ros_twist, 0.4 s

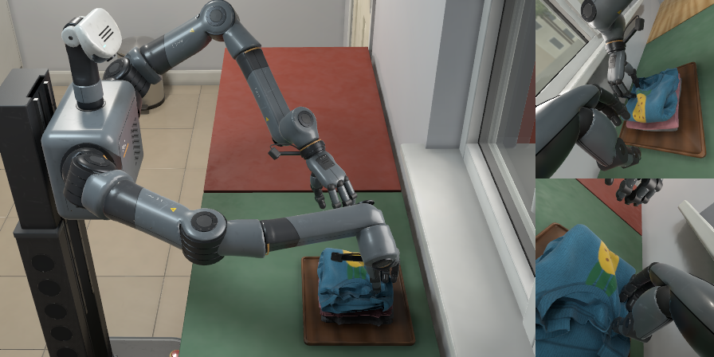R 723 -237 76, 10 -3 -99, 25 97 -1, 24, tips 17 28 124, 26 69 125, 6 66 125, -14 66 121. L 617 -57 156, 15 -10 -98, -61 78 -17, 46, tips 17 -16 123, 26 -78 125, 6 -78 125, -15 -78 121. Base. Camera 507 -1435 1224, -3 81 -58, 100 2 -1

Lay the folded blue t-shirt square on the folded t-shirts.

right_twist: {linear: {x: 0.001, y: -0.010, z: -0.001}, angular: {x: 0.00, y: 0.00, z: 0.00}}
right_gripper: {position: 0.035}
right_thumb: {thumb_x: 0.000, thumb_y: -0.013, thumb_z: 0.000}
right_index: {index_x: 0.001, index_y: 0.013, index_z: 0.000}
right_middle: {middle_x: 0.000, middle_y: 0.014, middle_z: 0.000}
right_ring: {ring_x: -0.001, ring_y: 0.014, ring_z: 0.000}
left_twist: {linear: {x: 0.000, y: 0.000, z: 0.000}, angular: {x: 0.00, y: 0.00, z: 0.00}}
left_gripper: {position: 0.045}
left_thumb: {thumb_x: 0.000, thumb_y: 0.000, thumb_z: 0.000}
left_index: {index_x: 0.000, index_y: 0.000, index_z: 0.000}
left_middle: {middle_x: 0.000, middle_y: 0.000, middle_z: 0.000}
left_ring: {ring_x: 0.000, ring_y: 0.000, ring_z: 0.000}
cmd_vel: {linear: {x: 0.000, y: 0.000}, angular: {z: 0.000}}
